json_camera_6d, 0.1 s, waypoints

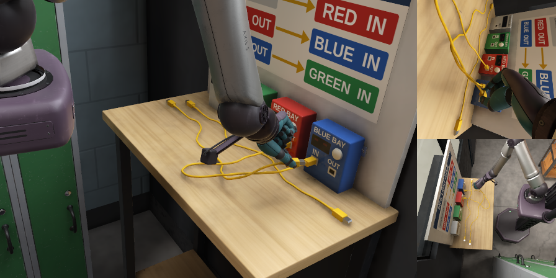R 165 42 853, 65 62 43, -12 -48 87, 2, tips 15 34 124, 16 59 125, 7 45 63, -10 43 56, -22 42 51. Base. Camera 1413, 5 -87 -48
{"arm": {"position": [0.165, 0.042, 0.853], "rotation": [-0.748, 0.619, 0.240, -0.117, -0.479, 0.870], "gripper": 0.002, "thumb": [0.015, 0.034, 0.124], "index": [0.016, 0.059, 0.125], "middle": [0.007, 0.045, 0.063], "ring": [-0.010, 0.043, 0.056], "little": [-0.022, 0.042, 0.051]}, "base": [0.000, 0.000, 0.000]}

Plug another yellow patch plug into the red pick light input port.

{"arm": {"position": [0.149, 0.024, 0.866], "rotation": [-0.695, 0.716, 0.069, -0.392, -0.458, 0.798], "gripper": 0.000, "thumb": [0.019, 0.064, 0.111], "index": [0.022, 0.029, 0.111], "middle": [0.007, 0.045, 0.063], "ring": [-0.010, 0.043, 0.055], "little": [-0.021, 0.041, 0.052]}, "base": [0.000, 0.000, 0.000]}
